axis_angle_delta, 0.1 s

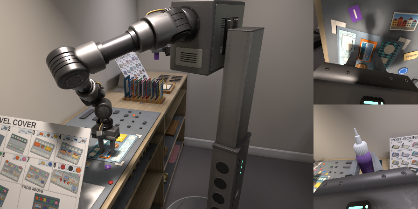R 555 -279 1215, 81 57 -14, 57 -82 0, 32. L 307 405 886, 0 0 -100, 94 35 0, 40. Base. Camera -383 982 1467, 54 -75 -38, -81 -59 0

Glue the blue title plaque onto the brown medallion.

right position: 0.0 0.0 0.0; gripper: 0.0
left position: 0.3 0.9 3.0; rotation: 0.00 0.00 1.00 2.0
base: 0.0 0.0 0.0
